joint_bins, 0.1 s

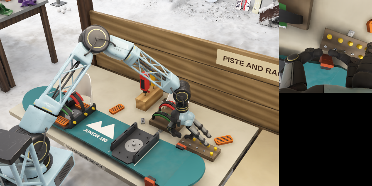R joints 15 52 -41 96 41 47 17, 576 -492 57, -2 -4 -100, -1 -100 4, 15, tips 0 -20 158, 30 125 157, 0 18 160, -30 125 157. Torso joints 545. Base. Camera -652 -810 1239, 75 33 -58, 36 -93 -6

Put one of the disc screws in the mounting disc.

128 128 128 128 128 128 128 24 128 128 128 128 128 128 128 128 128 128 128 128 128 128 128 128
